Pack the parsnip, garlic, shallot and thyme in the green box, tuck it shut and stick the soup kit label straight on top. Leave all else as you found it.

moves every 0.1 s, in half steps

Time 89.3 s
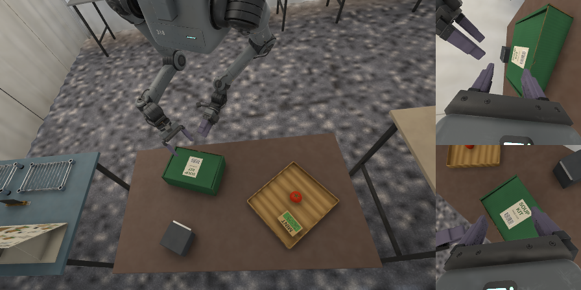C557 R430713384544580460434500425094e424664484 L448726410453530417509595529060e531645472

hold
hold
hold
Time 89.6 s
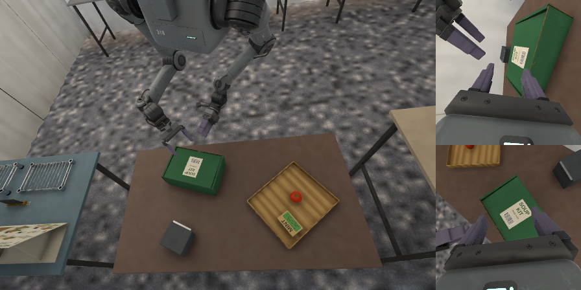C557 R430713384544580460434500425094e424664484 L448726410453530417509595529060e531645472

done
